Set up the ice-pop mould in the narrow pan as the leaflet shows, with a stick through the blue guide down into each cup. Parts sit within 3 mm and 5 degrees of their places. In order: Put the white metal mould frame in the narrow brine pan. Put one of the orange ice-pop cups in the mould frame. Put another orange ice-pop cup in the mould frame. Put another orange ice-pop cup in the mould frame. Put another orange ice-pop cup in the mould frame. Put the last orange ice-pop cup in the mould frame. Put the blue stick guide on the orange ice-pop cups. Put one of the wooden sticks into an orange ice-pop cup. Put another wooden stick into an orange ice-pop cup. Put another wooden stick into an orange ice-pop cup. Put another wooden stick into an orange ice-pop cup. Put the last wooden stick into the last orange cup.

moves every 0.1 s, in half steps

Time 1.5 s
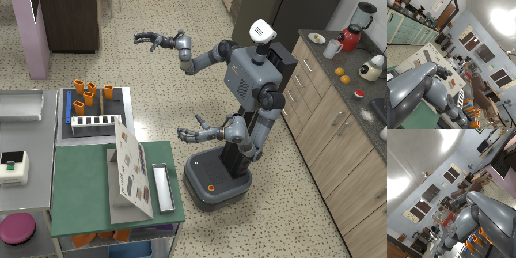C548 R483758614432503427427496568096t517487622i529606624m506607625r482607621e555833675 L544781508428516567566486574096t517513622i529394624m506393625r482393621e641842526

hold
R500496500 L500496500
R500486500e500486500 L500486500e500486500
R500472500e502470501 L500472500e502470501
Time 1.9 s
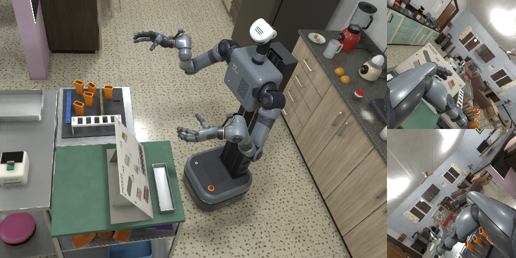C548 R483756614432503427427496568096t517487622i529606624m506607625r482607621e555832675 L544778507428516567566486574096t517513622i529394624m506393625r482393621e640841526

R502458501e500460500 L502458501e500460500
R502450501e493454497 L502450501e495456496
R500450500e493454497 L500450500e495456496
R500454500e496456498 L500454500e497456496
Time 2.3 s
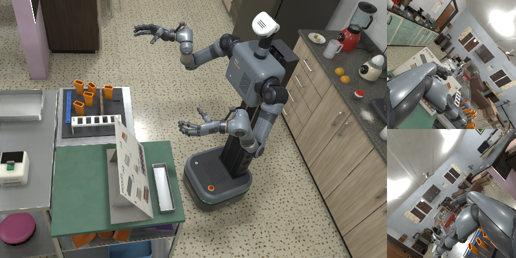C548 R483745614432503427427496568096t517487622i529606624m506607625r482607621e554823674 L544768508428516567566486574096t517513622i529394624m506393625r482393621e640832525

R500458500e498458499 L500458500e500458500
R500460500e500460500 L500458500e500460500
R500464500e504462502 L500462500e501462503
R500460500e502460501 L500462500e502460501
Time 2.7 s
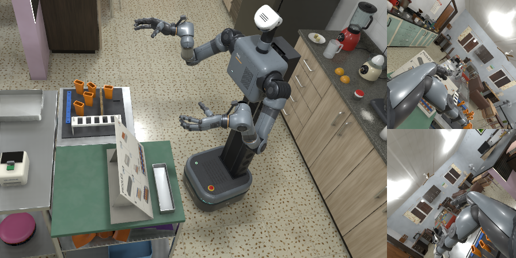C548 R483737614432503427427496568096t517487622i529606624m506607625r482607621e554814674 L544759508428516567566486574096t517513622i529394624m506393625r482393621e640823525

R500458500e500458500 L500460500e502458501
R500460500e502460501 L500458500e502458501
R502460501e502460501 L502458501e500458500
R502460501e502460501 L501460503e501460503
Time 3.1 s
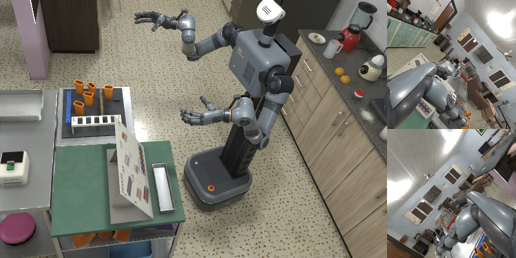C548 R483729614432503427427496568096t517487622i529606624m506607625r482607621e554805674 L544751508428516567566486574096t517513622i529394624m506393625r482393621e640814525

R500468500e507464503 L500468500e505464507
R500482500e509476504 L500482500e505474507
hold
hold
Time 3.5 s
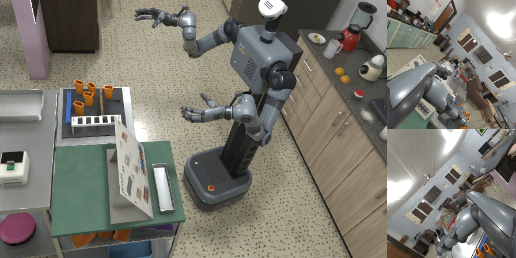C548 R483724614432503427427496568096t517487622i529606624m506607625r482607621e556799675 L545747508428516567566486574096t517513622i529394624m506393625r482393621e641808526

hold
hold
hold
B503500503
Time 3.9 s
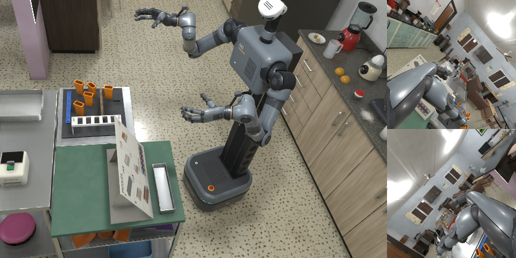C548 R483724614432503427427496568096t517487622i529606624m506607625r482607621e555799675 L544747508428516567566486574096t517513622i529394624m506393625r482393621e641808526

B511500511
B524501525
R491504491 L493504492 B537501539
B547502549
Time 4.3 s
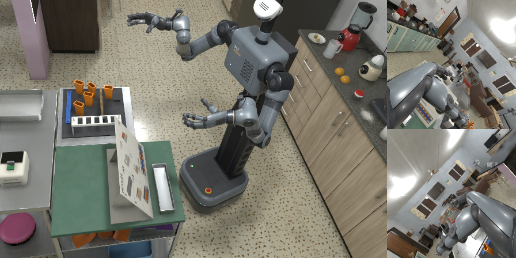C548 R477723601437503422422496563096t517487622i529606623m506607625r482607621e544799664 L545746498423516562561486578096t517513622i529394624m506393625r482393621e639808521

R488504484 L491508488 B555503556
B559503561
L504500498 B559503559
B556503556
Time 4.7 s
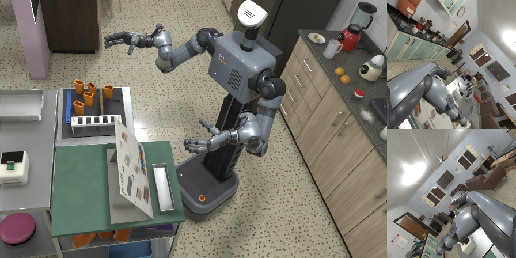C548 R458724550454503411411496546096t517487622i529606623m506607625r482607621e516799633 L546747464413516546544486589096t517513622i529394624m506393625r482393621e635808509

B550503550
B541502540
B529501527
R505496511 B516501514
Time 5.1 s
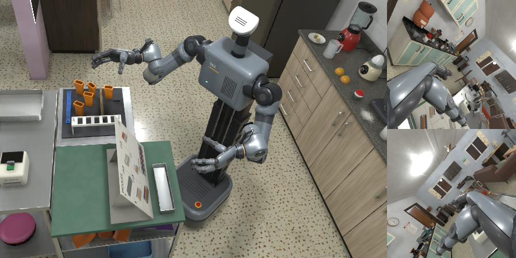C548 R453725521464504407407496536096t517487622i529606623m506607625r482607621e499799607 L550748445408516536534485593096t517513622i529394623m506393625r482393621e633808500

L504492513
hold
hold
hold
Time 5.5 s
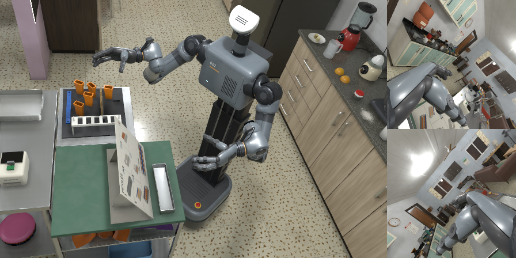C548 R454724524464503407407496536096t517487622i529606623m506607625r482607621e499799606 L551746447408516536534486593096t517513622i529394623m506393625r482393621e633808499

hold
hold
hold
hold
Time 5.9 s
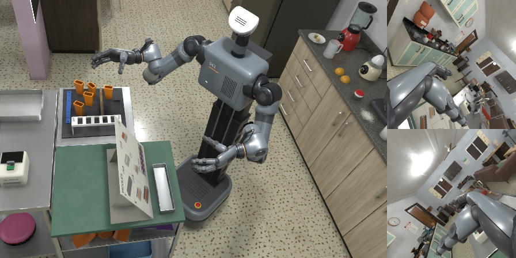C548 R454724522464503407407496536096t517487622i529606623m506607625r482607621e498799606 L550747446408516536534486593096t517513622i529394623m506393625r482393621e633808499

hold
L500500500
Rm500499500
Rm500485500r501492501
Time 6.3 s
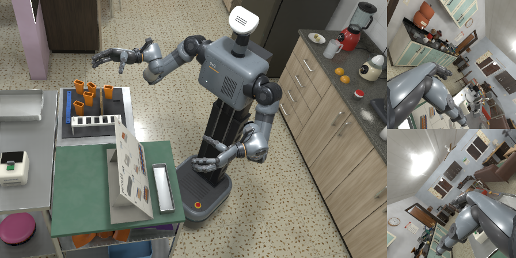C548 R454724522464503407407496536096t517487622i529606623m506606625r482607621e498799606 L550747446408516536534486593096t517513622i529394623m506393625r482393621e633808499

Rm500453486r503463497
Ri500499500m500445466r505438472
Rm500458454r504447451
Rm500482465r502473455
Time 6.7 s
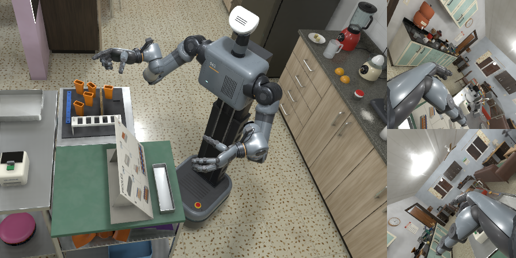C548 R454724522464503407407496536072t517487622i529605624m506546585r487542584e498799605 L550747446408516536534486593096t517513622i529394623m506393625r482393621e633808499

Rr500494476
hold
Rr500500495
Rm500500499r500501496
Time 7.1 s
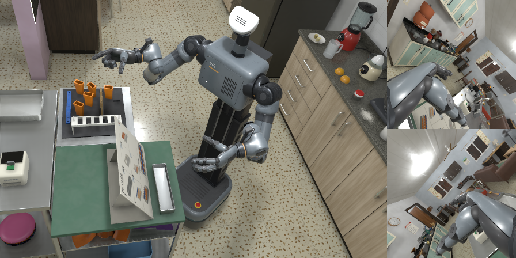C548 R454724522464503407407496536071t517487622i529605624m506544576r487540569e498799605 L550747446408516536534486593096t517513622i529394623m506393625r482393621e633808499

R502502496506498503500
R505504487515494508500
R509506481524492514500r500500499e488490508
R514510474532488520500e484486509
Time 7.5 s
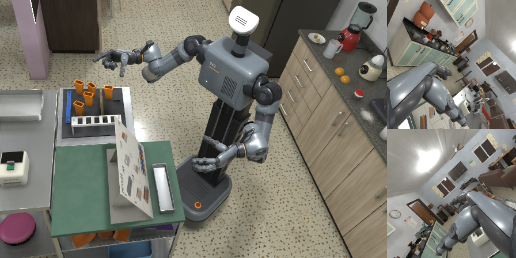C548 R455726519468513406406485530071t517487622i529605624m506544575r487541567e497798607 L550747446408516536534486593096t517513622i529394623m506393625r482393621e633808499

R517516468543484526500e478480515
R517520465551482532500e475474517
R518526464557480535500e474468522
R520534465562476541500e472464526
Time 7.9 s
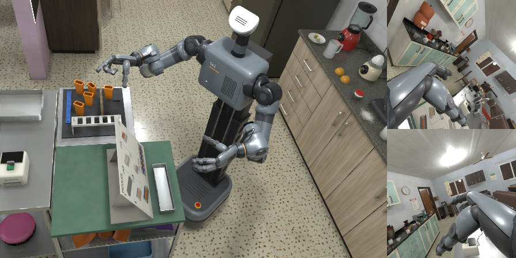C548 R459732511474543413411455505071t517487622i529605624m506544575r487541567e492792610 L550747446408516536534486593096t517513622i529394623m506393625r482393621e633808499

R520540468566474545500e471460527
R515544475569472548500e469456529
R512546481569470551500e472452531
R508550488569468551500e475450532
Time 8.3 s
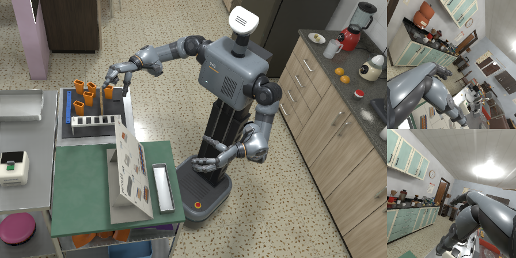C548 R462741507470569434432436464071t517487622i529605624m506544575r487541567e485783617 L550747446408516536534486593096t517513622i529394623m506393625r482393621e633808499

R503550494569468551500e476448530
R497548503566468551500e480448529
R493546507562468546500e483450529
R490540510556468543500e485448528
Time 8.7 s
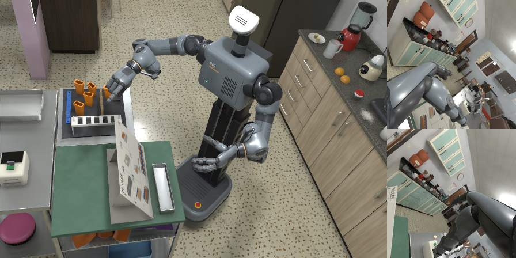C548 R461754508451580466474449418071t517487622i529605624m506544575r487541567e481772623 L550747446408516536534486593096t517513622i529394623m506393625r482393621e633808499

R488536514551468540500e489452526
R488530517547472536500e492460521
R487526518540476531500e495464518
R487520515533478524500e497468517
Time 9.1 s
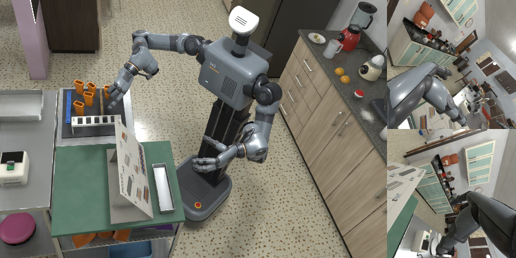C548 R457760512436574480503476403071t517487622i529605624m506544575r487541567e479763628 L550747446408516536534486593096t517513622i529394623m506393625r482393621e633808499

R490516512526482519500
R493510510519486515500
R495506507512492508500
hold
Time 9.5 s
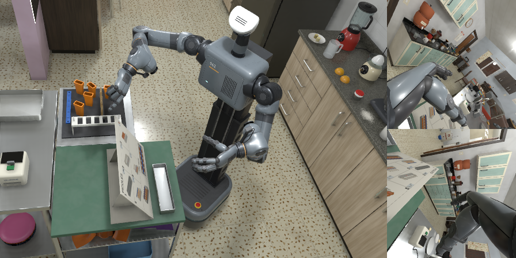C548 R456762514431571483513489401071t517487622i529605624m506544575r487541567e479758630 L550747446408516536534486593096t517513622i529394623m506393625r482393621e633808499

hold
R497502500i500499501
R483516505502500493500t500506502i499490502
R467532511503500483500t500511502
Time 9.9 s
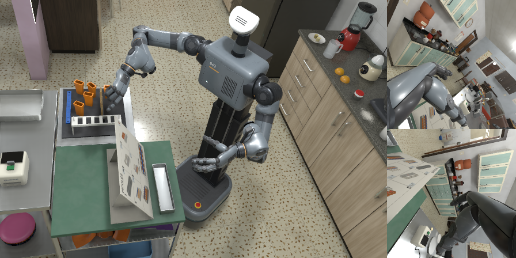C548 R453765515434574484513490401065t517490623i528599625m506544575r487541567e479758631 L551747446408516536534486593096t517513622i529394623m506393625r482393621e633808499

R454546518504500475500
R447558525507500469500t500504500i500497499
R444566530507500466500t500501500i500498500
R446570536508500465500t500511501i499489501m500500498r500500498
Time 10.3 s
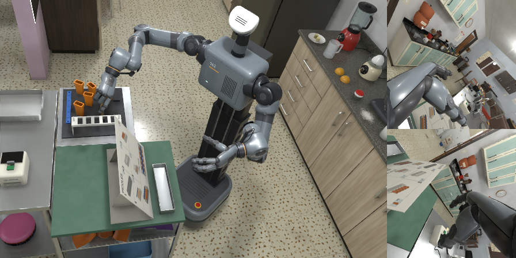C548 R443778521453588488511492401055t517497624i528593625m506544575r487541566e480758634 L550747446408516536534486593096t517513622i529394623m506393625r482393621e633808499

R450570541507498463500t500502500i500498500m500499500r500499500
R456572544509500462500t500507501i500492500m500500498r500500499
R463572548509500462500t500495499i501506499m500500501r500500501
R468572551509500462500
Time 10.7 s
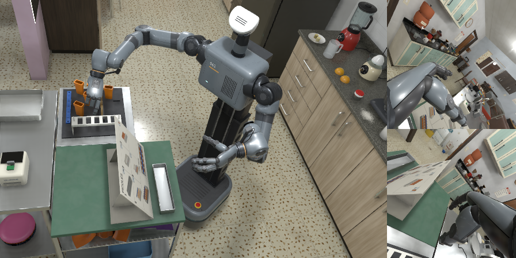C548 R435795531480598493509495401048t517502624i527590625m506544574r487540566e481760635 L550747446408516536534486593096t517513622i529394623m506393625r482393621e633808499

R474572554508500465500
R479572557508500465500
R481574559509500462500
R481574559509500462500
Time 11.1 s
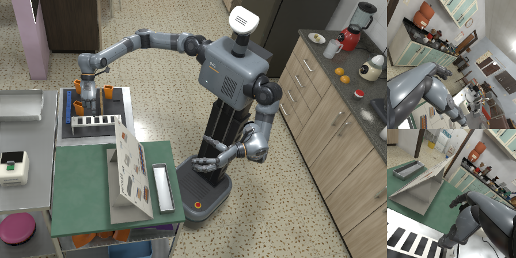C548 R431811544508600499509498400054t517498624i528594625m506544575r487540566e482764634 L550747446408516536534486593096t517513622i529394623m506393625r482393621e633808499

R484576556508500468500
R487576548507500472500
R493564531505500482500
R499550514503500492500
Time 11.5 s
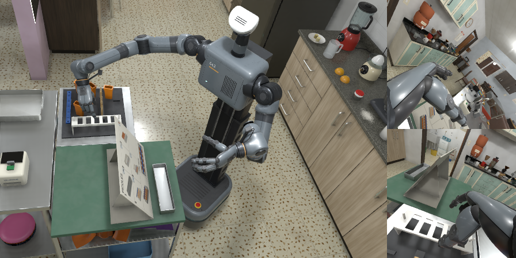C548 R429826553525597503509501400054t517498624i528594625m506544575r487540566e482770629 L550747446408517536534486593096t517513622i529394623m506393625r482393621e633808499

R501526504
hold
hold
R500500500
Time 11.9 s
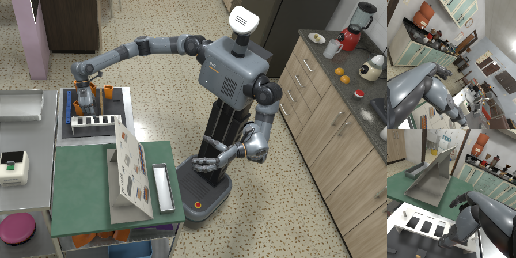C548 R430828553526597503509501400054t517498624i528594625m506544575r487540566e482771628 L550747446408516536534486593096t517513622i529394623m506393625r482393621e633808499

R500504500t500503500i500497500
R500514500t500505500i500495500
R503528500t500505500i500495500
R504538502t500505500i500495500
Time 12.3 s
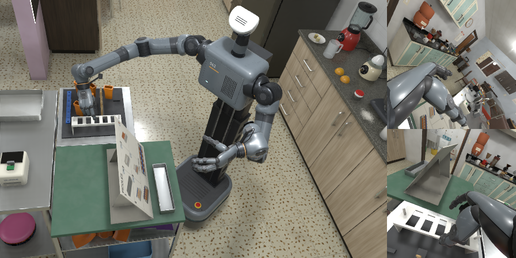C548 R430832553526597503509501400047t517503624i527589625m506544575r487540566e482772627 L550747446408516536534486593096t517513622i529394623m506393625r482393621e633808499

R504544502t500505500i500495500
R504546502501500499500t500505500i500495500
R504546502t500504500i500495500
R503540500t500503500i500495500
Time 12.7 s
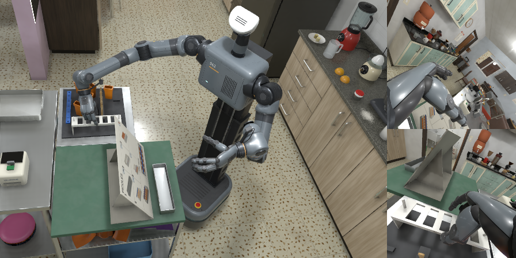C548 R431842553526596504509502400038t517509624i527582625m506544575r487540566e483776625 L550747446408516536534486593096t517513622i529394623m506393625r482393621e633808499

R503532500t500503500i500495500
R503518500t500498500i500495500
Rt500502500
Rt500512500i499488499m500500498r500500498
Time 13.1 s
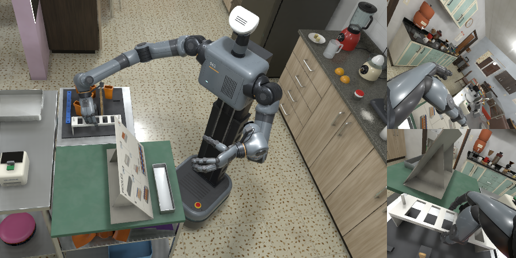C548 R431845553526596504509502400037t517508624i526579625m506544575r487540566e484778623 L550747446408516536534486593096t517513622i529394623m506393625r482393621e633808499

Rt501522498i498481497m500500497r500500497
Rt501524497i498478495m500500497
Rt502526496i498476494m500500497r500500497
Rm500500497r500500497
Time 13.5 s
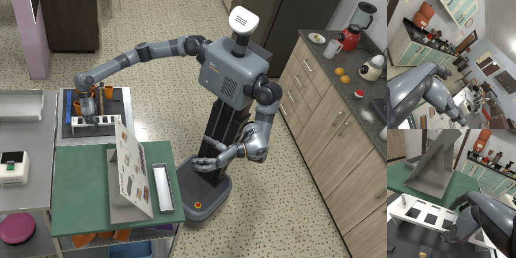C548 R431845553526596504508502400034t516511624i526578625m506544571r487540563e484778624 L550747446408516536534486593096t517513622i529394623m506393625r482393621e633808499

Rm500500497
Rt503525496m500500497r500500497
hold
Rm500500497r500501497
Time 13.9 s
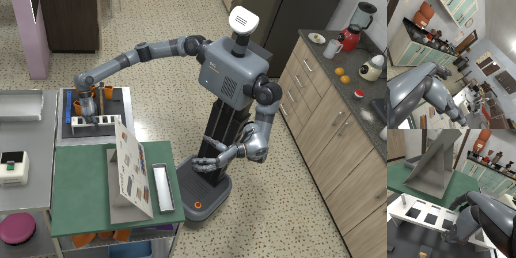C548 R431845553526596504508502400034t516511624i526578625m506544568r487540560e484778624 L550747446408516536534486593096t517513622i529394623m506393625r482393621e633808499

R500500500500498500500e506514495
Rm500500497r500501498e515532486
Re522542480
Re522542474
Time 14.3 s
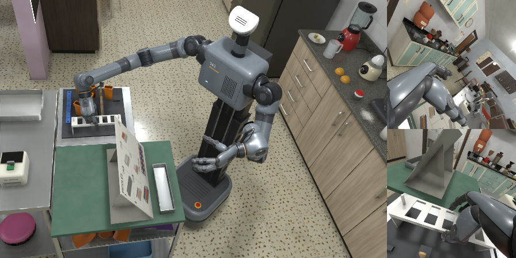C548 R431845553526596504509502400034t516511624i526578625m506544564r487542557e487784621 L550747446408516536534486593096t517513622i529394623m506393625r482393621e633808499

Rm500501499r500501499e522540471
Re521536467
Re521532461
R501494499e518526464
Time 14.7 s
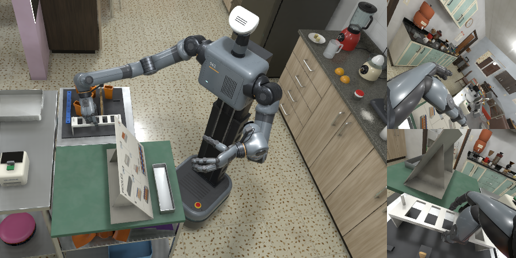C548 R431845553526596504509502400034t515511624i526578625m506545563r486543556e491792614 L550747446408516536534486593096t517513622i529394623m506393625r482393621e633808499

R503474500e511514485
R506448500500500500500t505524496e505504506
R518422502500504500500
R535408503500510500500
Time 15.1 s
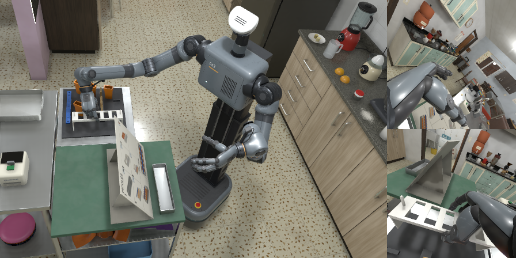C548 R434833554526597503506502400034t515511623i526578625m506545563r486543556e494794614 L550747446408516536534486593096t517513622i529394623m506393625r482393621e633808499

R559414505500516500500
R583432508501520499500
R600456508501524499500
R607474507499528499500
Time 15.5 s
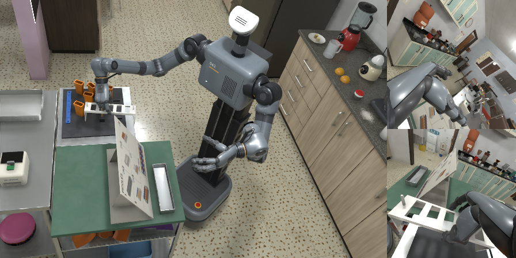C548 R452820555525597500490502401034t516511623i526578625m506545563r486543556e505802625 L550747446408516536534486593096t517513622i529394623m506393625r482393621e633808499

R613486504499528499500t505525496
R613488502500530497500e595538535
R612488492500532497500e594532525
R604488480500532500500e584522517
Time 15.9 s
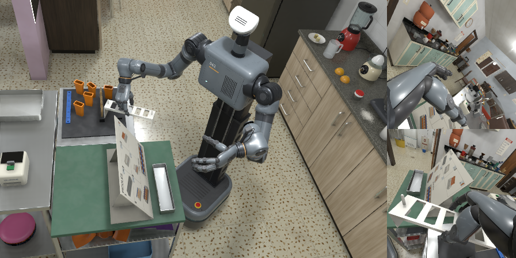C548 R476818554525597493466502406034t516511623i526578625m506545563r486543556e526810634 L550747446408516536534486593096t517513622i529394623m506393625r482393621e633808499

R576488476500524500500
R549490476499518499500
R536494477500516497500
R535496479500514500500e545520464
